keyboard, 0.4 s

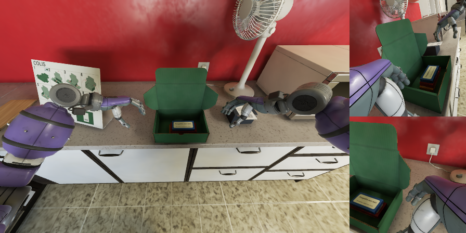R 218 344 326, -50 86 -7, -7 4 100, 65, tips 15 7 125, 21 87 125, 4 87 125, -12 87 121. L -166 357 332, 39 92 -7, -68 24 -70, 65, tips 15 -7 124, 21 -87 125, 4 -87 125, -13 -88 122. Base. Head 0 46. Camera 1385, 0 72 69, 100 0 0

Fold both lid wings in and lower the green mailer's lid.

R> d16 r9 w32 k1 q1 j11 L> a14 r9 w10 k10 q10 l9
